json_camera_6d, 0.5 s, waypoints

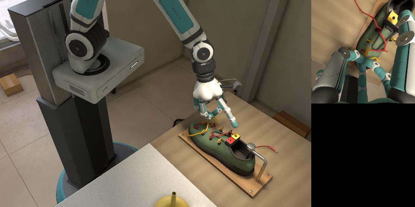R 202 43 977, 23 85 48, -93 33 -13, 0, tips 0 -9 136, 101 -33 138, 5 5 137, -6 5 137, -107 -34 135. Base. Camera 825, 0 -73 -69
{"arm": {"position": [0.202, 0.043, 0.977], "rotation": [0.271, 0.419, -0.866, -0.934, 0.331, -0.132], "gripper": 0.000, "thumb": [0.000, -0.009, 0.136], "index": [0.101, -0.033, 0.138], "middle": [0.005, 0.005, 0.137], "ring": [-0.006, 0.005, 0.137], "little": [-0.107, -0.034, 0.135]}, "base": [0.000, 0.000, 0.000]}

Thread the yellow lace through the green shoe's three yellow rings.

{"arm": {"position": [0.204, 0.050, 0.979], "rotation": [0.272, 0.420, -0.866, -0.934, 0.332, -0.132], "gripper": 0.000, "thumb": [0.000, -0.003, 0.132], "index": [0.101, -0.033, 0.138], "middle": [0.000, 0.001, 0.133], "ring": [-0.001, 0.002, 0.133], "little": [-0.107, -0.035, 0.134]}, "base": [0.000, 0.000, 0.000]}
